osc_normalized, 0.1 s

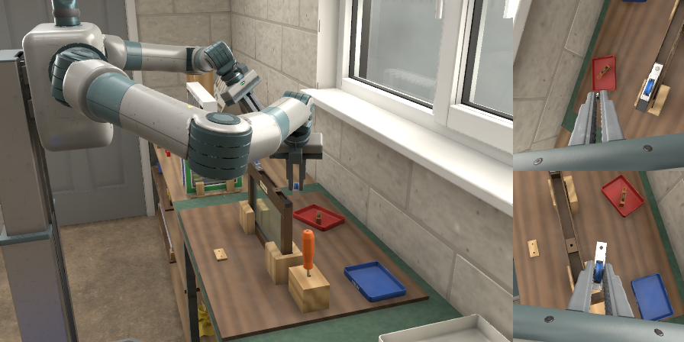R 577 -256 277, 17 40 -90, 92 -39 0, 16. L 599 60 355, 52 -17 -84, -79 -46 -40, 8. Base. Camera 122 -1388 782, 27 89 -36, 95 -30 -1

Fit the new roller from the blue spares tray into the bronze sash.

[-0.043, 0.021, 0.023, -0.001, -0.009, 0.113, 1.00, 0.000, 0.000, 0.000, 0.000, 0.000, 0.000, 1.00, 0.000, 0.000, 0.000]
